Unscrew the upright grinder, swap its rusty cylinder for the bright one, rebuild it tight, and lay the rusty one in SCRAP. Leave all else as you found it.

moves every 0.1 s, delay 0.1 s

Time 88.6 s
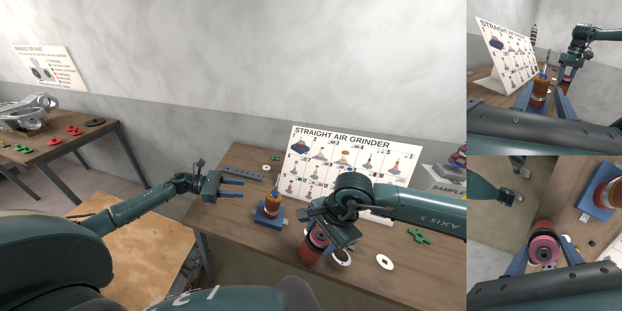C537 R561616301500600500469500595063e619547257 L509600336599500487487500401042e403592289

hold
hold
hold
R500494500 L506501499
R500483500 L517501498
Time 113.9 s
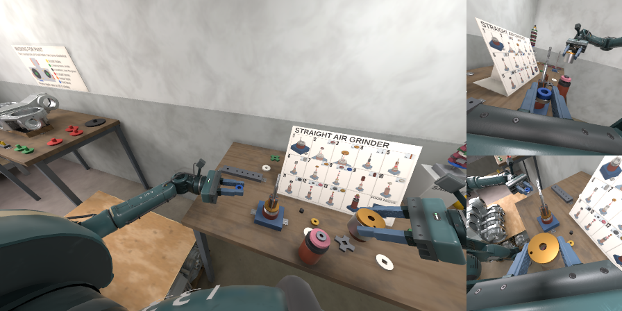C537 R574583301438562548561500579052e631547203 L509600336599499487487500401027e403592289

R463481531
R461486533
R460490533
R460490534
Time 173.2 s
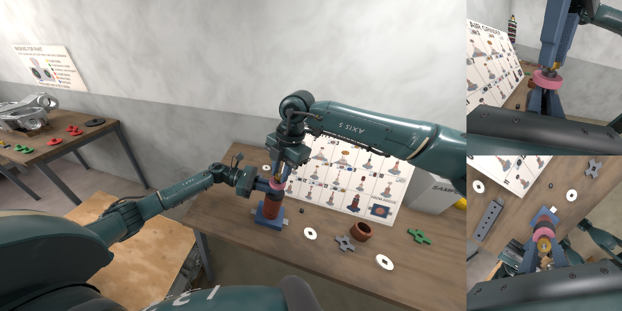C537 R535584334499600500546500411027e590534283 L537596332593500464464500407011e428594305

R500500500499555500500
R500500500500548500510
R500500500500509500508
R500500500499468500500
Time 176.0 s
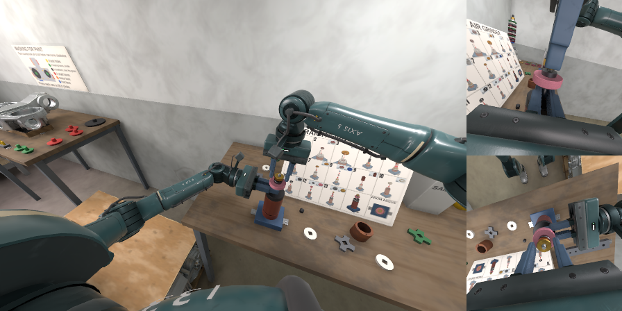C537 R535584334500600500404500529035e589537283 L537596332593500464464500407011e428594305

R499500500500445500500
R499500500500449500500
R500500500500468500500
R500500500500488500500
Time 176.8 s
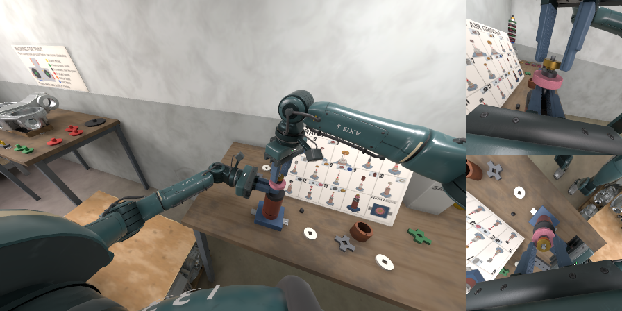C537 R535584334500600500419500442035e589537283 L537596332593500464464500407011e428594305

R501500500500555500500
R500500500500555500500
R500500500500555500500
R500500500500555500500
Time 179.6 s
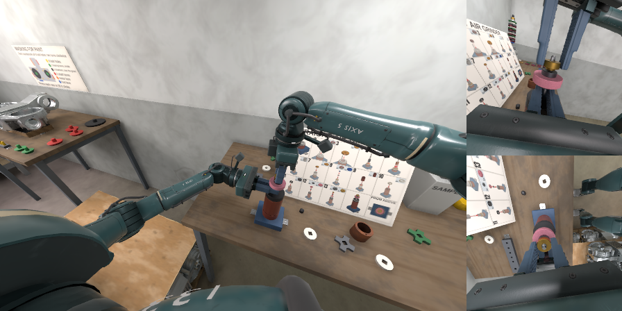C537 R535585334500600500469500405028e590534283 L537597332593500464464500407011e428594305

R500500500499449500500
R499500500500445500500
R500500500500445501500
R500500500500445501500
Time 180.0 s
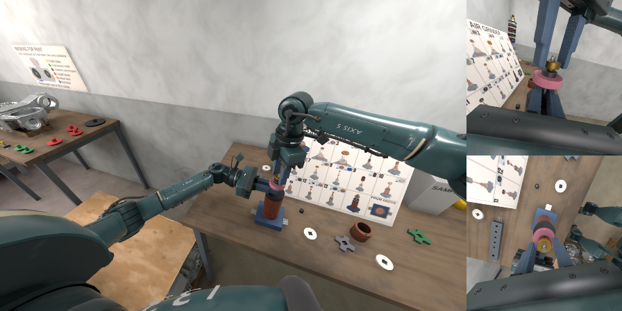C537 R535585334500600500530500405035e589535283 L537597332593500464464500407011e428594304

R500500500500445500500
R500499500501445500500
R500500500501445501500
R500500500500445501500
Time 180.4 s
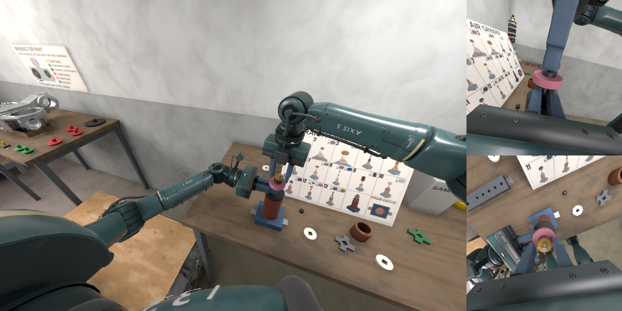C537 R535585334500600500590500457035e589536283 L537597332593500464464500407011e428594304

R500500500500445500500
R500500500500445500500
R500500500500445500500
R500500500500445500500
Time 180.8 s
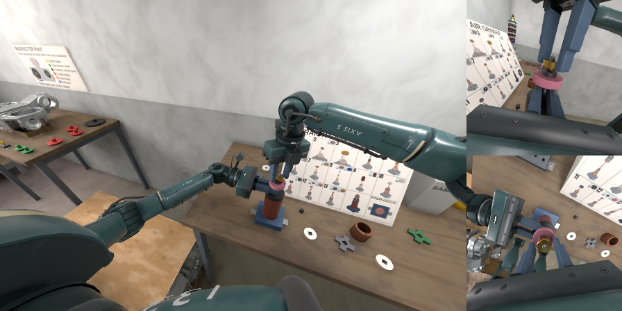C537 R535585334500600500593500537035e589536283 L537597332593500464464500407011e428594305

R500500500500445501500
R500500500500445501500
R500500500500445500500
R500500500501445500500
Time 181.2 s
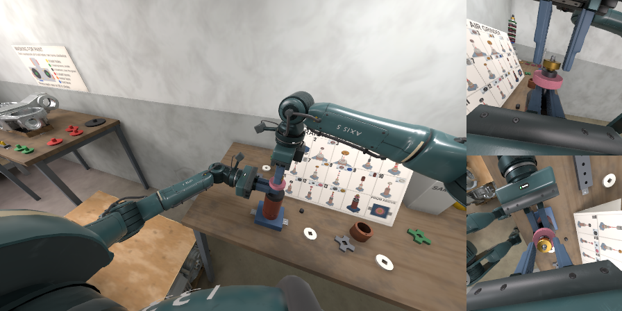C537 R535585334499600500536501593035e589537283 L537597332593500464464500407011e428594305

R500500500500445501500
R500500500500444501500
R500500500500445500500
R500500500500445500500
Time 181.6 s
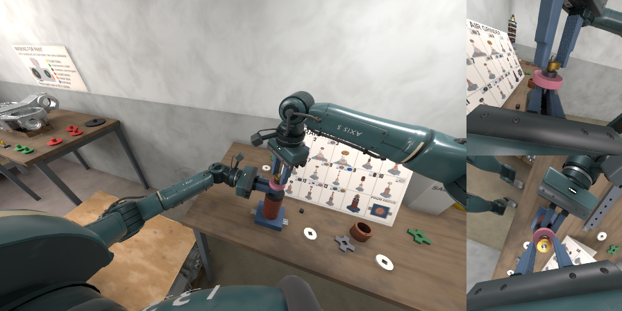C537 R535585334499600500456500590035e590537283 L537597332593500464464500407011e428594305

R500500500500445500500
R500500500500445500500
R500500500500446500500
R500500500500445501500
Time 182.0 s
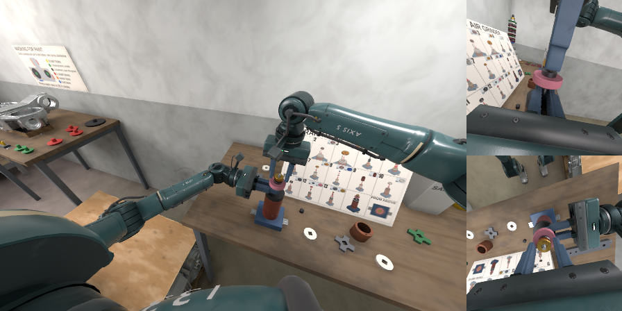C537 R535585334500600500404500529035e589537283 L537597332593500464464500407011e428594305

R500500500500445501500
R500500500500449500500
R500500500501467500500
hold
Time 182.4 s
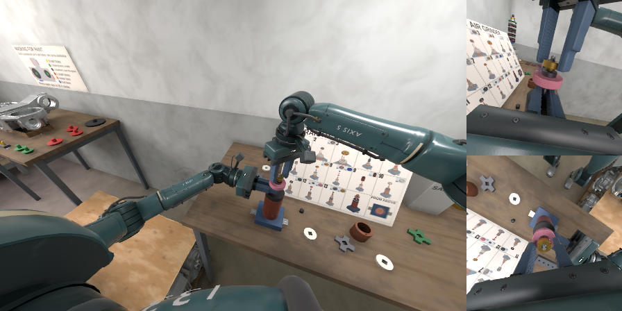C537 R535585334500600499412499452035e589538283 L537597332593500464464500407011e428594305

R500500500500498500500
hold
hold
R500500500500523500465
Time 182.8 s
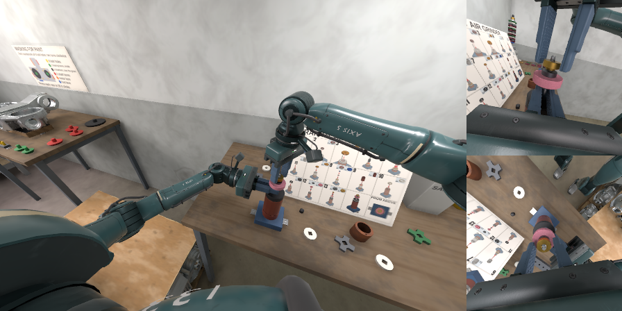C537 R535585334500600500419499442035e589538283 L537597332593500464464500407011e428594305

R500500500500546500500
R500500500500555500500
R500500500500555500500
R500500500500555500500
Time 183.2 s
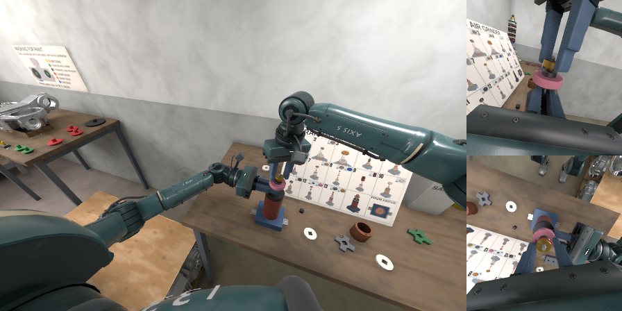C537 R535585334499600500400499493035e590538283 L537597332593500464464500407011e428594305

R500500500499555500500
R500500500499555500500
R500500500500555499500
R500500500500555499500
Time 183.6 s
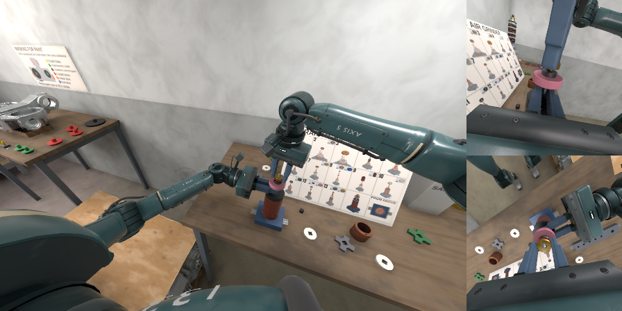C537 R535585334499600500426500568027e589537283 L537597332593500464464500407011e428594304

R500500500500555500500
R500500500500556500500
R500500500499555500500
R500500500499555500500
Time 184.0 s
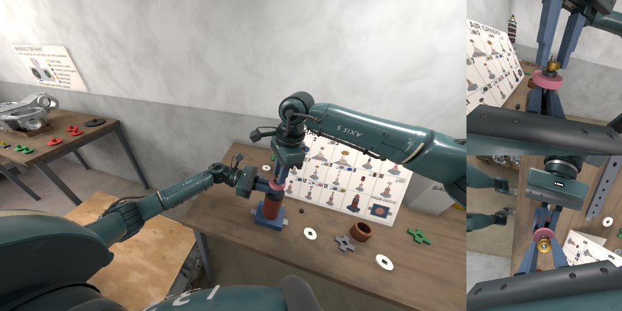C537 R535585334500600500500500600027e590537283 L537597332593500464464500407011e428594305

R500500500500555500500
R500500500500555500500
R500500500499555500500
R500500500499555500500e498496501
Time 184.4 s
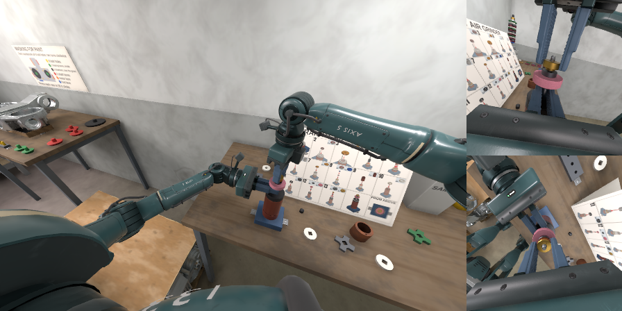C537 R535585334500600500573500568027e590537283 L537597332593500464464500407011e428594305

R500500500500555500500
R500500500500555500500
R500500500500555500500
R500501500500555500500
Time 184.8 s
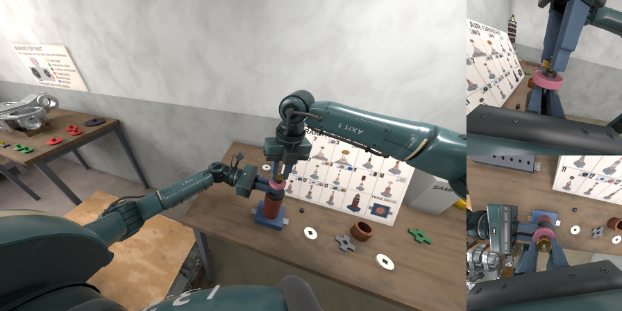C537 R535584334500600500600500493027e590535283 L537596332593500464464500407011e427593305

R500501500500555500500
R500501500500555500500
R500501500499556500500
R500501500499556500500
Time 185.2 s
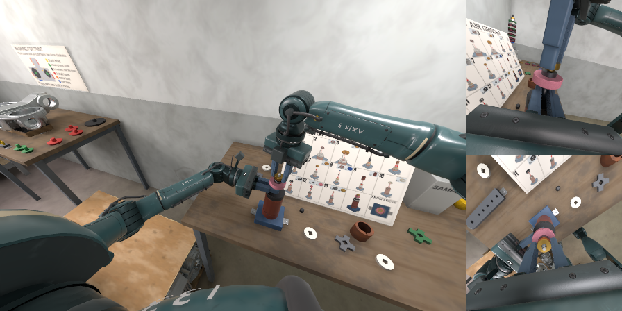C537 R535584334500600500563500423027e590535283 L537596332593500464464500407011e427593305

R500501500500555500500
R500501500500555500500
R500501500499548500510
R500501500499510500508
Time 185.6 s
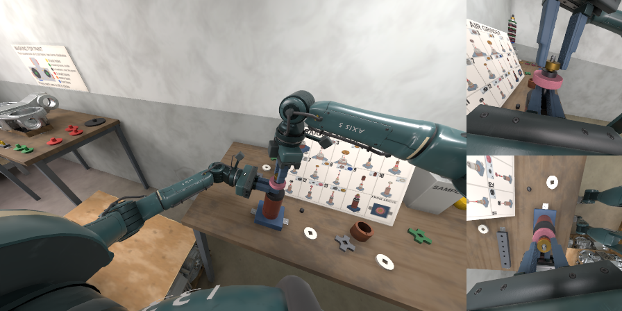C537 R535584334499600500485500401027e590534283 L537596332593500464464500407011e427593305

R500500500500471500500
R500499500501451500500
R500500500500447500500
R500500500500447500500
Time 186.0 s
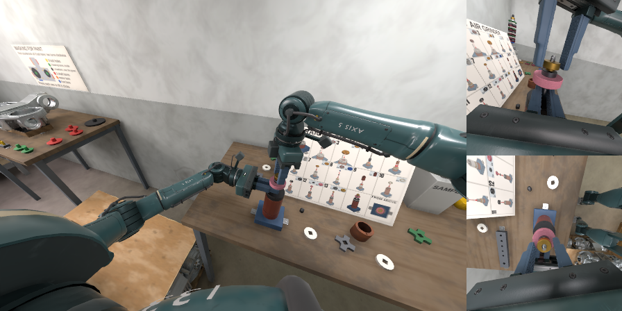C537 R535584334500600500508500400035e590534283 L537596332593500464464500407011e427593305

R500500500500447500500
R500500500500447501500
R499500500500448501500
R500500500500447500500
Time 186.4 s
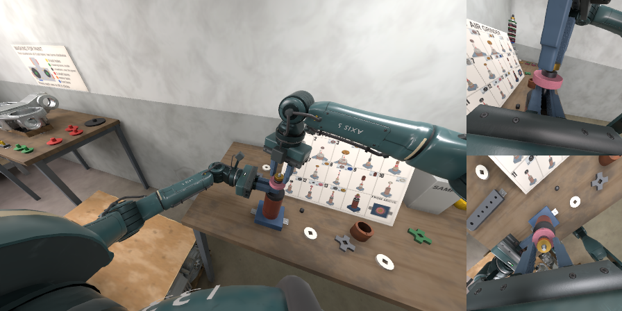C537 R535585334500600500576500435035e589535283 L537596332593500464464500407011e427593305

R500500500500447500500
R500500500500448500500
R500500500501448501500
R500500500500447501500
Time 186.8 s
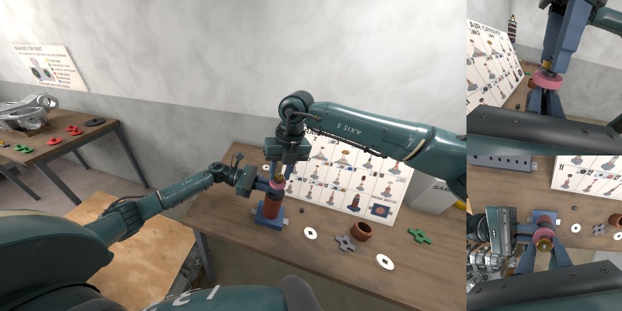C537 R535585334500600499600500508035e589536283 L537596332593500464464500407011e427593305

R500500500500447500500
R500500500500447500500
R500500500500448500500
R500500500500448501500
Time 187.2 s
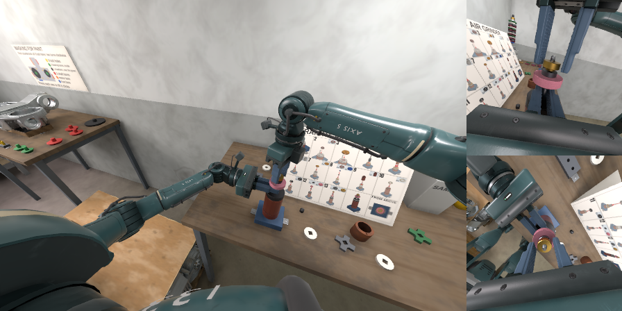C537 R535585334500600500564500577035e589536283 L537596332593500464464500407011e427593305

R500500500500447501500
R500500500500448500500
R500500500501448500500
R500500500500447501500
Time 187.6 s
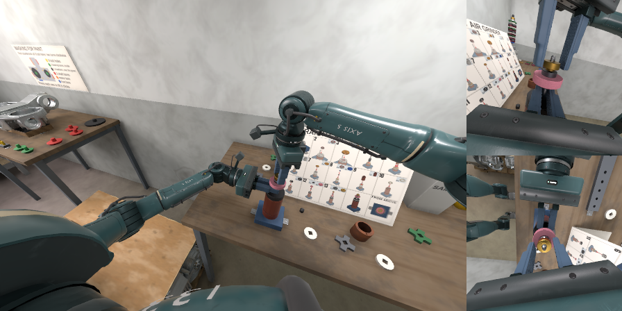C537 R535585334500600500492500600035e589537283 L537596332593500464464500407011e427593305

R500500500500451500500
R500500500500469500500
R500500500500488500500
hold
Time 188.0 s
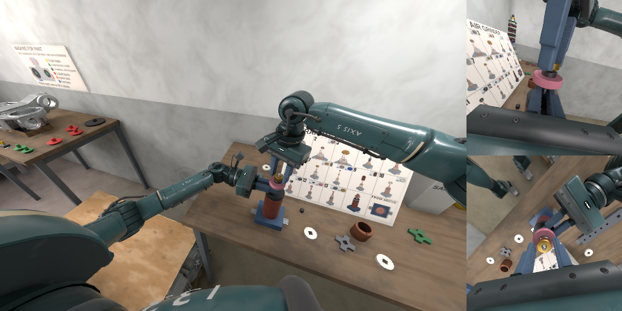C537 R535584334500600500432500574035e589537283 L537596332593500464464500407011e427593305

hold
R500500500500522500466
R500500500500544500500
R500500500500552500500
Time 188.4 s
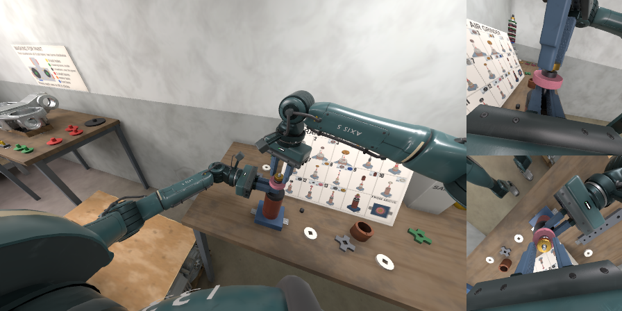C537 R535584334500600500440500580029e589537283 L537596332593500464464500407011e427593305

R500500500500552500500
R500500500500552500500
R500500500500552500500
R500500500500552500500
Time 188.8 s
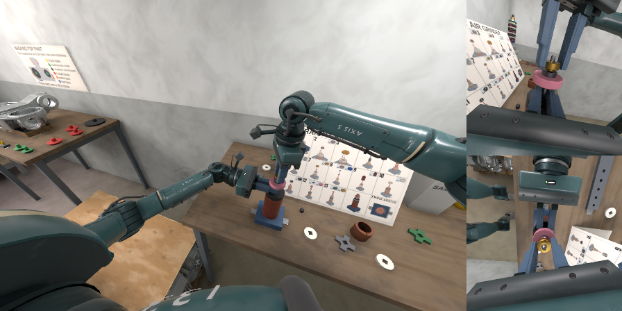C537 R535584334499600500513500599026e590537283 L537596332593500464464500407011e427593305

R500500500499552500500
R500500500499552500500
R500500500500552499500
R500500500499552500500
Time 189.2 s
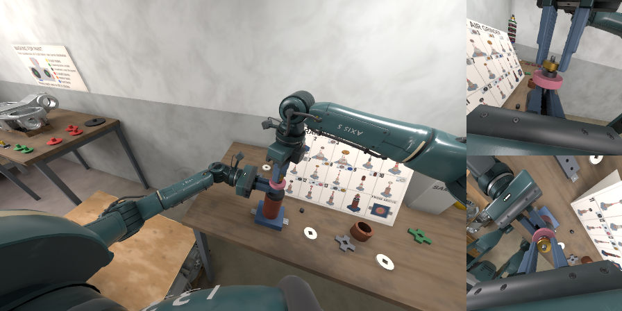C537 R535585334499600500579500562026e590536283 L537596332593500464464500407011e427593305

R500500500499552500500
R500500500500552500500
R500500500500552500500e500495500
R500500500500552500500
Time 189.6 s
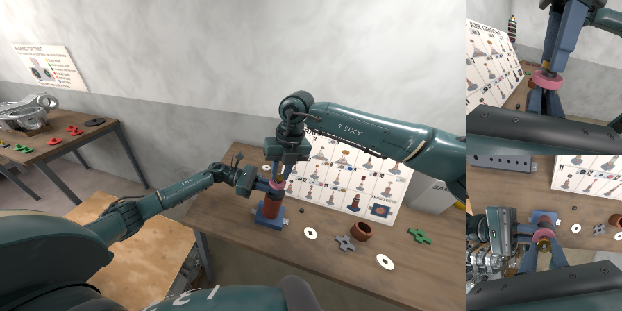C537 R535585334500600500599500489026e590536283 L537596332593500464464500407011e427593305

R500500500500552500500
R500500500499552500500
R500501500499552500500
R500501500500551500500
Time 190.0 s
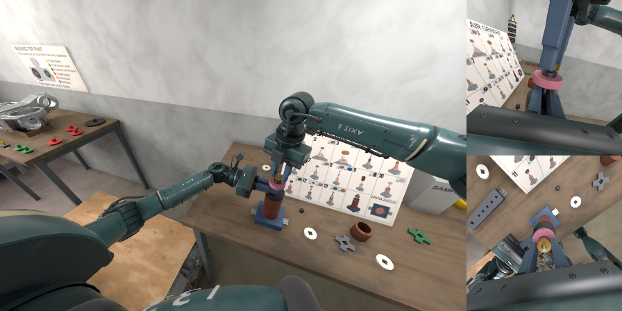C537 R535585334499600500563500422026e590535283 L537596332593500464464500407011e427594305

R500501500500552499500
R500501500499552499500
R500501500500549500500
R500501500500530500500
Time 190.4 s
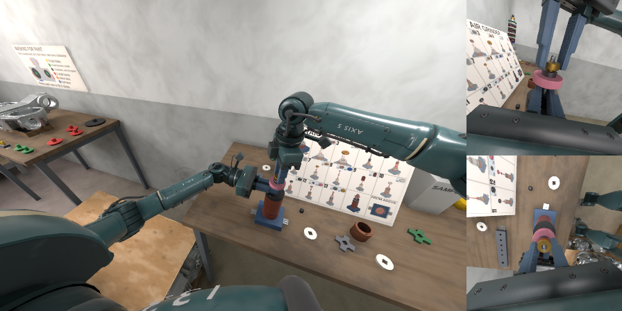C537 R535585334500600500491500400026e590534283 L537596332593500464464500407011e428594305

R500501500499512500500
hold
hold
R500500500500501500516 L500500500500499500519
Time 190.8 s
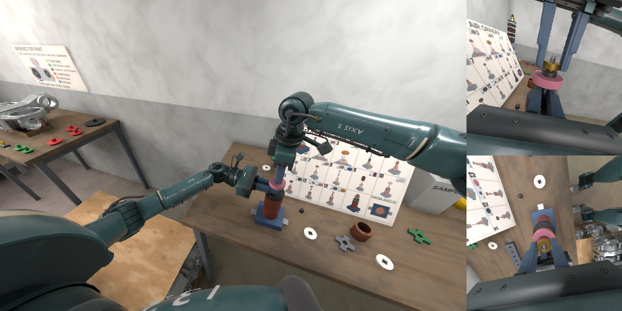C537 R535585334500600500465500406026e590534283 L537596332593500463463500407011e428593305

hold
hold
hold
hold
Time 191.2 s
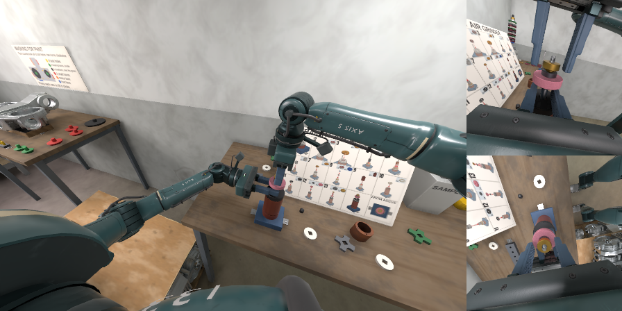C537 R535585334500600500464500407042e590534283 L537596332593500464464500407030e427594305

hold
R500496500 L491500504
R500489500 L475500510
R501483500500495500500 L464500513
